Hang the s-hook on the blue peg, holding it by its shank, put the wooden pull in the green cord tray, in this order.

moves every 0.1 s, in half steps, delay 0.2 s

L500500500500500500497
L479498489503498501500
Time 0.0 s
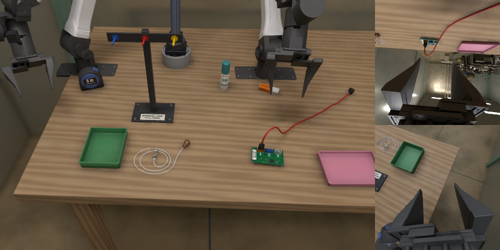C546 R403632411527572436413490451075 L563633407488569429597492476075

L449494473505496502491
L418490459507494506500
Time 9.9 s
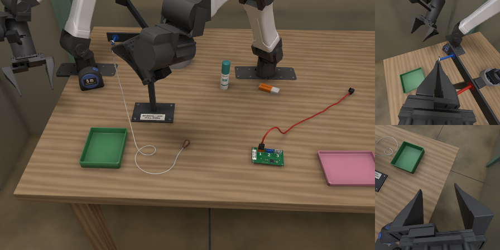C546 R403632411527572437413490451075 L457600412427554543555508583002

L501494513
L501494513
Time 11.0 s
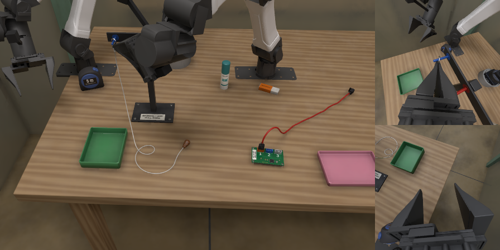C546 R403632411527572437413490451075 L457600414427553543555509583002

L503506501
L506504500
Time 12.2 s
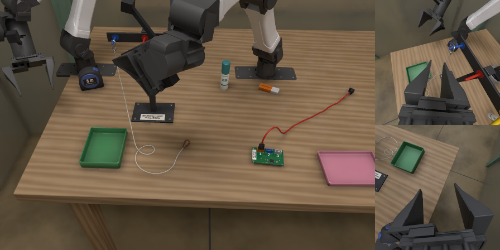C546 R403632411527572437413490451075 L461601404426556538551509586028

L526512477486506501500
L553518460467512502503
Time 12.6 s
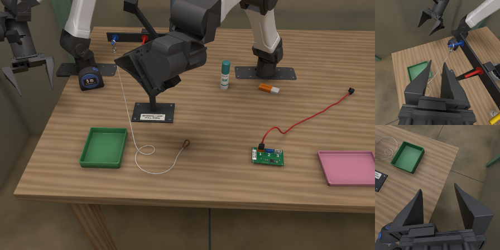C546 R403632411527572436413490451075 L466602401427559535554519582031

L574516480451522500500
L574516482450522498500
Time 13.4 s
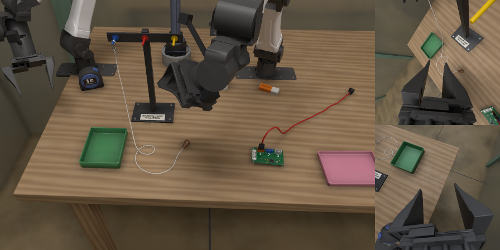C546 R403632411527572436413490451075 L488612392436575513573555540034

L542544488454526486500
L536544493453526484500
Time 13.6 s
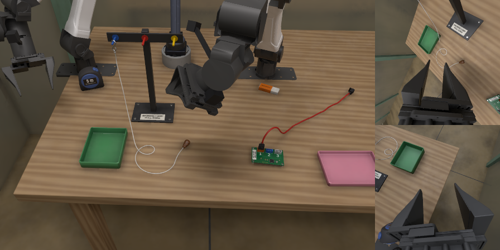C546 R403632411527572437413490451075 L493617390440580507578557525034

L529544493452526482500
L525546492454528481500
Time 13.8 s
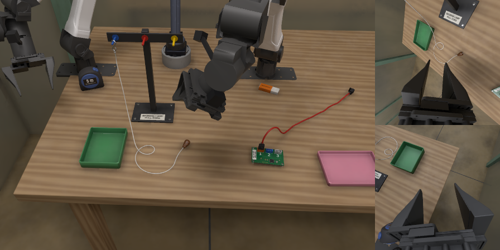C546 R403632411527572436413490451075 L496622389444583501583556510034

L514548497456528481500
L508550499455528479500
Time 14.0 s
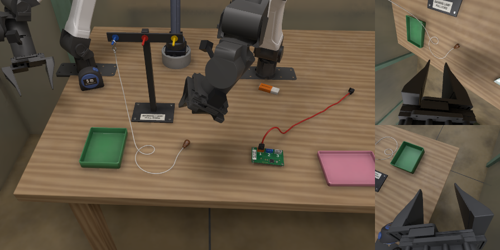C546 R403632411527572437413490451075 L499627388449586493586551495034

L502548499457528478500
L499544498457528478500
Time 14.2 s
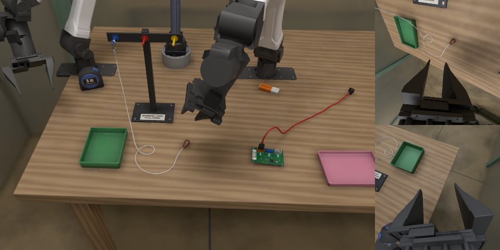C546 R403632411527572436413490451075 L501634388455588484588541477034

L497542499456526476500
L496540501458526475500
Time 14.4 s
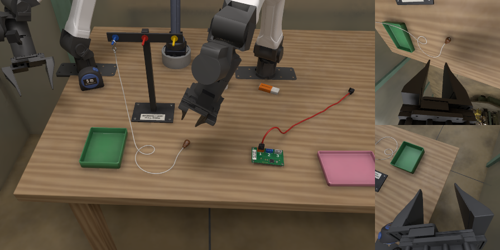C546 R403632411527572437413490451075 L500638388459588478588533467034

L494538502460526475500
L494536500463524476500
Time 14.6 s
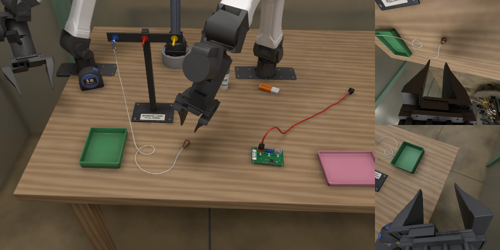C546 R403632411527572436413490451075 L500643388464588469587521456034

L497536503478516481500
L500532504493506488500
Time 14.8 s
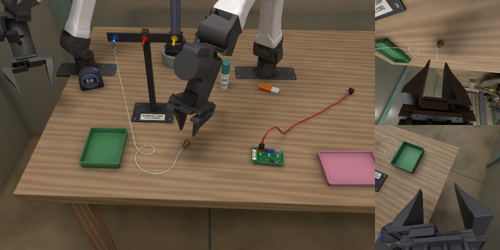C546 R403632411527572436413490451075 L499648388469586460583504445034

L499522503
L501520502
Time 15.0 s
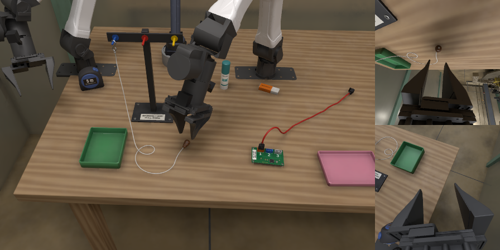C546 R403632411527572436413490451075 L499650388471586458582499443034

hold
hold
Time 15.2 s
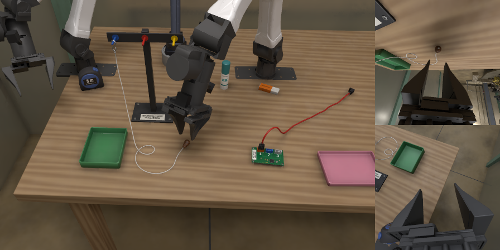C546 R403632411527572436413490451075 L499651388471586457582499443034

hold
L501528508505502496497
L498538511507504497500
L499546513507504497497
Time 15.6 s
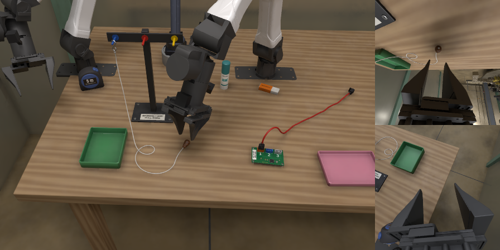C546 R403632411527572436413490451075 L499651388471586457582499443034

L499546513507504495500
L498540511507504495500
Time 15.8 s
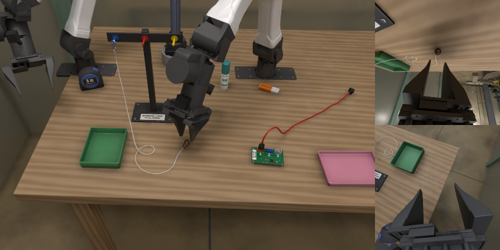C546 R403632411527572437413490451075 L499653389472587459582499442031

L498534511
L497528510
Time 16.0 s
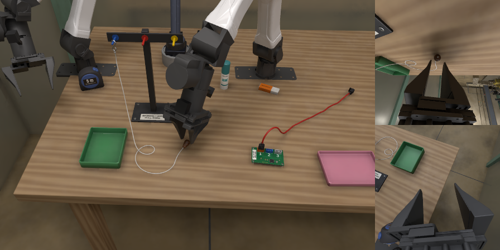C546 R403632411527572436413490451075 L499657390473588461581499442028

L497526510504504499500
hold
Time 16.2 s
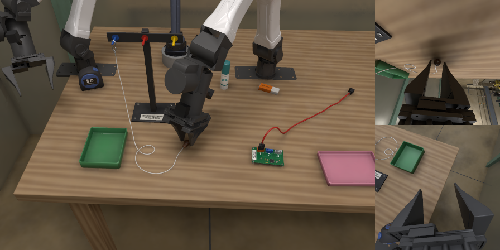C546 R403632411527572436413490451075 L499659390473588462581499442028

L498520507504502499497
hold
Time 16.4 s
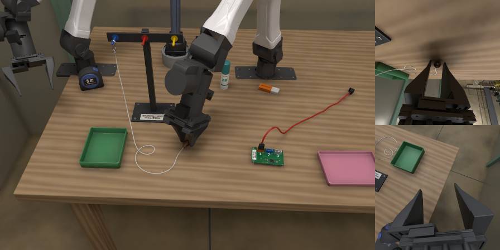C546 R403632411527572436413490451075 L499660390473589462581499442028

L497520510504504499497
hold
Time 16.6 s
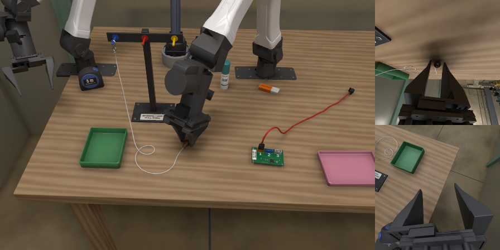C546 R403632411527572437413490451075 L499660390474589462581499442025

L497520510504504500497
hold
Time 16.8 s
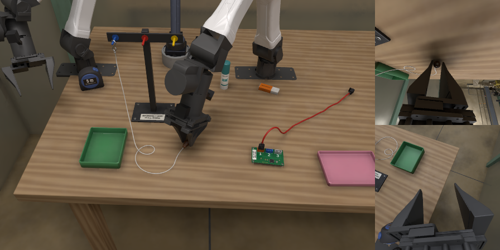C546 R403632411527572436413490451075 L499659390474588462581499442022

L497520510504502499497
hold
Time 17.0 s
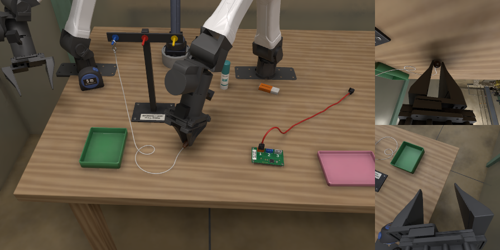C546 R403632411527572437413490451075 L499659390473588462581499441019

L497520510504502499497
hold
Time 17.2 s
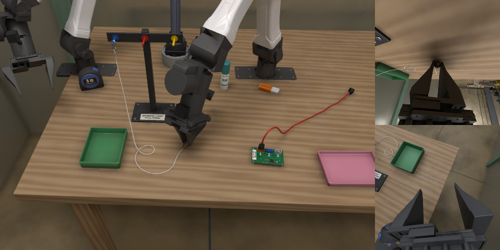C546 R403632411527572436413490451075 L499660390473588462581499441016

L497520510504502500497
hold
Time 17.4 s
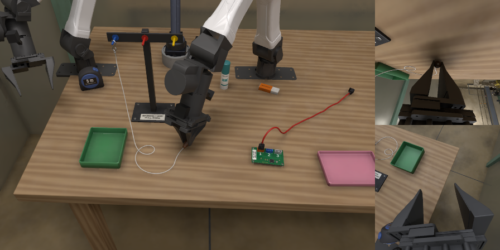C546 R403632411527572437413490451075 L499660390473588462581499441015

hold
L484472493499516509500
L468430478496530517500
L439420470493542522500
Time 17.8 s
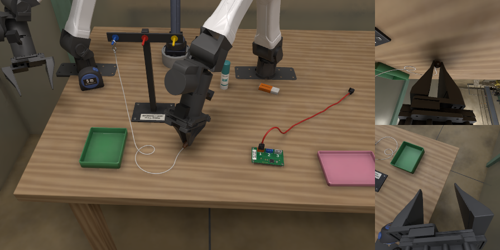C546 R403632411527572437413490451075 L499659390473588462581499441015

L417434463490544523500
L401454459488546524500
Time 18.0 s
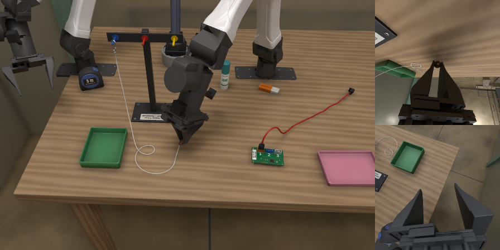C546 R403632411527572436413490451075 L496655389465587467573503431015

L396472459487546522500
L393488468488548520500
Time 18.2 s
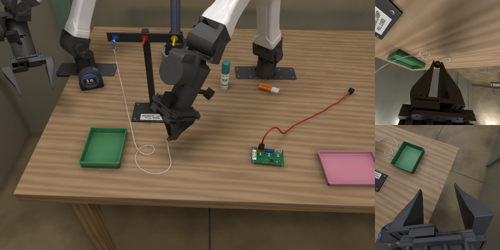C546 R403632411527572437413490451075 L488648386453583469562506421015

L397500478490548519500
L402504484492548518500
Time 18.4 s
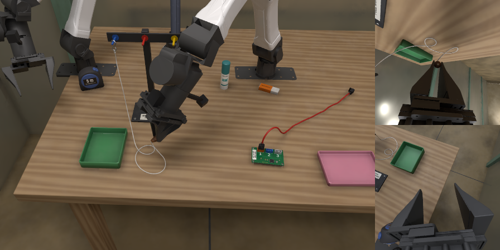C546 R403632411527572436413490451075 L478645381443577473549506413015

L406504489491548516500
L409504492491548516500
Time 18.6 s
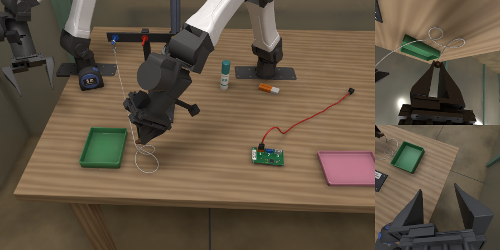C546 R403632411527572436413490451075 L469645380435573481534506406015

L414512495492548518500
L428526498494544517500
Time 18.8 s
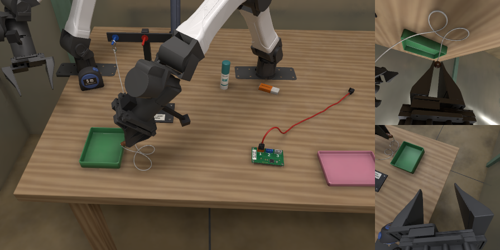C546 R403632411527572436413490451075 L460645378429569489519504402015

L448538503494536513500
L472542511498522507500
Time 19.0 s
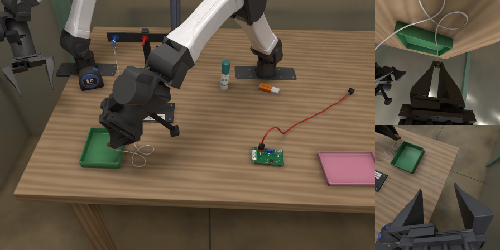C546 R403632411527572437413490451075 L452645377423564498504501400015

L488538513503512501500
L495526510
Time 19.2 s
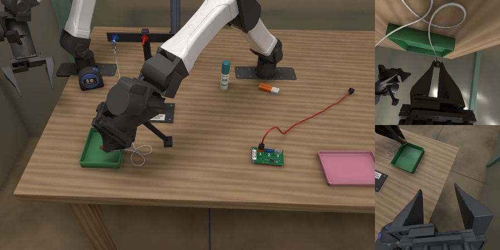C546 R403632411527572436413490451075 L448649378421561506493500400015

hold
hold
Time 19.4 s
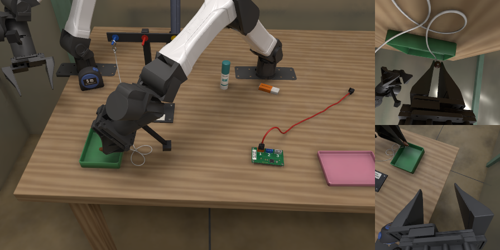C546 R403632411527572436413490451075 L448650378421561507491500400015

hold
L491542505503498497500
L486560503504496494500
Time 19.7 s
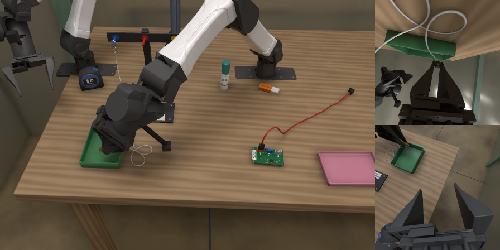C546 R403632411527572436413490451075 L448650378421561507492500400015

L489562504504496494500
L493548505
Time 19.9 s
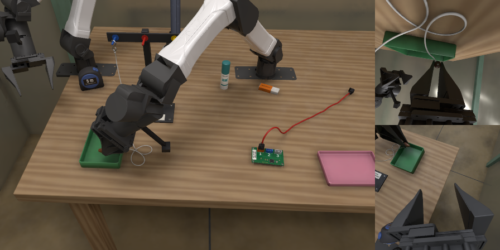C546 R403632411527572437413490451075 L447654378421561506493500400015

L494532502
L494526502
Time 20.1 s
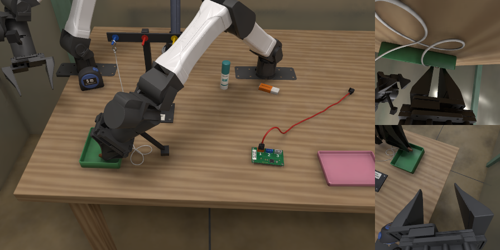C546 R403632411527572436413490451075 L447657378422562506493501400015

L498526505501498497500
L498526507503498497500
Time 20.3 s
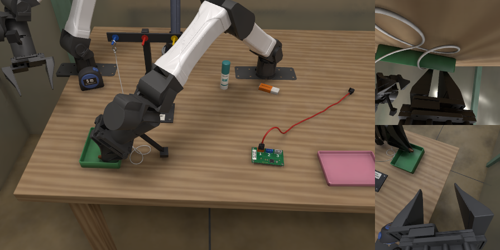C546 R403632411527572436413490451075 L446657378421561505493500400015

L500526506
hold
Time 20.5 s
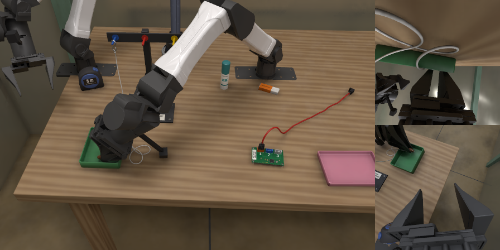C546 R403632411527572437413490451075 L446658377421561505494500400015

L500520506503498497506
L499496503500498500500
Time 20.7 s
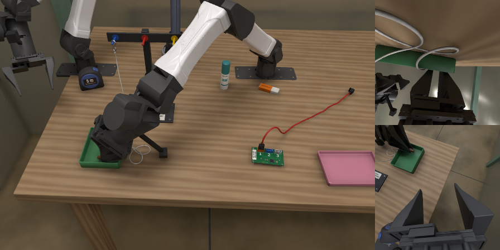C546 R403632411527572436413490451075 L446658377421561505494500400015

L498472501498500501500
L496466501496500501500
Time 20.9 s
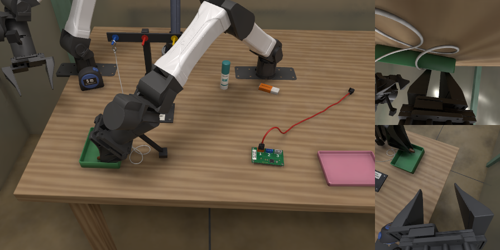C546 R403632411527572437413490451075 L446657377421561505494500400021

L496460500497500503503
L498448494
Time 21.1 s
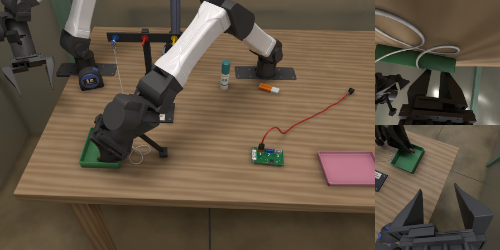C546 R403632411527572436413490451075 L446657378421562505494501400021

L502432493494502507508
L509412490
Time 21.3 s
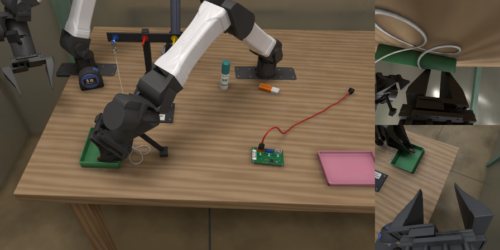C546 R403632411527572437413490451075 L446657378422562505494501400024

L523402487494502507508
L545398478
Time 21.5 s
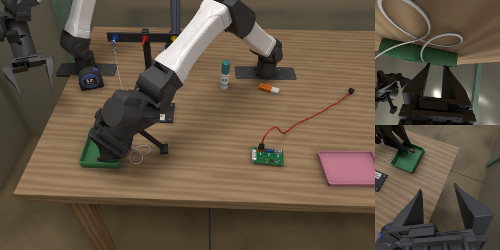C546 R403632411527572436413490451075 L447653377421561505494501400032

L556404474
L544428481
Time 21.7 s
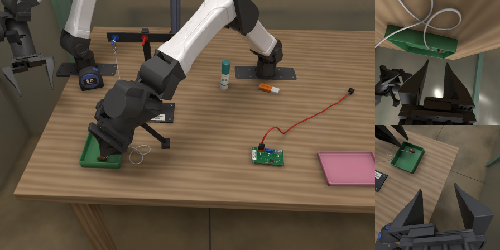C546 R403632411527572436413490451075 L449646377421561505493500400040

hold
L506470498
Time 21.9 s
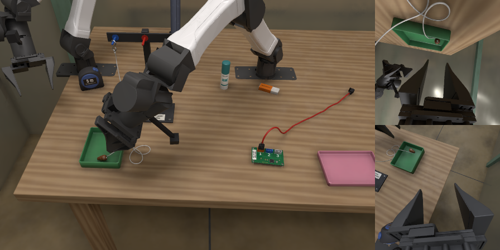C546 R403632411527572436413490451075 L455640374421561505494500400040

hold
hold
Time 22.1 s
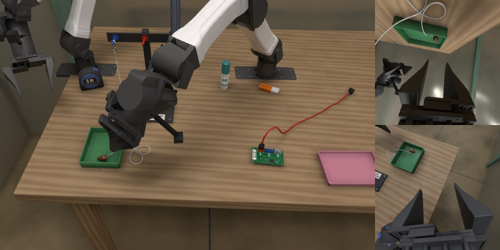C546 R403632411527572437413490451075 L456639373421561504494500400040

hold
hold
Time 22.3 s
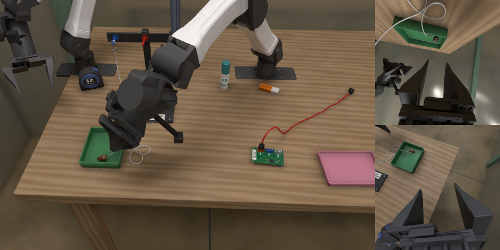C546 R403632411527572437413490451075 L457639373421561504494500400040

hold
hold
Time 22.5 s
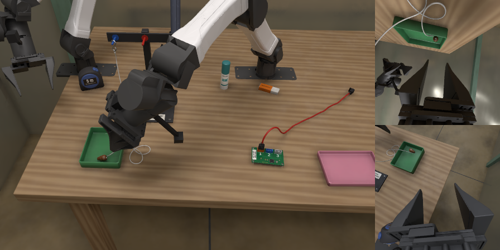C546 R403632411527572437413490451075 L456639373421561504494500400040

hold
hold
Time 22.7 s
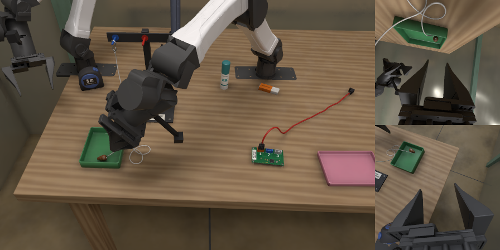C546 R403632411527572437413490451075 L456639373421561504494500400040

hold
hold
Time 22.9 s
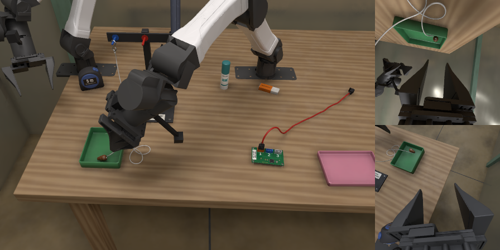C546 R403632411527572437413490451075 L456639373421561504494500400040

done
